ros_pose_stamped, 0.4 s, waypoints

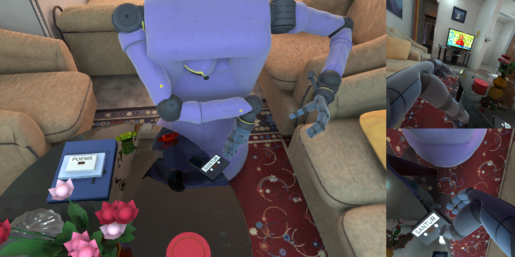R 442 57 24, 67 -61 -43, -32 28 -90, 40, tips 17 13 106, 26 68 107, 7 68 107. L 486 278 201, 28 -81 -52, -96 -19 -23, 83, tips 17 11 104, 26 -92 107, 7 -92 107. Camera 1065 -105 814, -69 4 -72, 8 100 -2
right_pose: {position: {x: 0.4419, y: 0.0570, z: 0.0240}, orientation: {x: -0.344, y: 0.772, z: -0.489, w: 0.213}}
right_gripper: {position: 0.0398}
right_thumb: {thumb_x: 0.0165, thumb_y: 0.0126, thumb_z: 0.1060}
right_index: {index_x: 0.0263, index_y: 0.0680, index_z: 0.1066}
right_middle: {middle_x: 0.0072, middle_y: 0.0680, middle_z: 0.1066}
left_pose: {position: {x: 0.4864, y: 0.2784, z: 0.2009}, orientation: {x: 0.637, y: -0.596, z: 0.433, w: 0.227}}
left_gripper: {position: 0.0826}
left_thumb: {thumb_x: 0.0168, thumb_y: 0.0108, thumb_z: 0.1042}
left_index: {index_x: 0.0263, index_y: -0.0918, index_z: 0.1066}
left_middle: {middle_x: 0.0072, middle_y: -0.0918, middle_z: 0.1066}

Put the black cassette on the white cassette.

right_pose: {position: {x: 0.4413, y: 0.0570, z: 0.0147}, orientation: {x: -0.328, y: 0.772, z: -0.501, w: 0.213}}
right_gripper: {position: 0.0401}
right_thumb: {thumb_x: 0.0168, thumb_y: 0.0130, thumb_z: 0.1060}
right_index: {index_x: 0.0263, index_y: 0.0682, index_z: 0.1066}
right_middle: {middle_x: 0.0072, middle_y: 0.0682, middle_z: 0.1066}
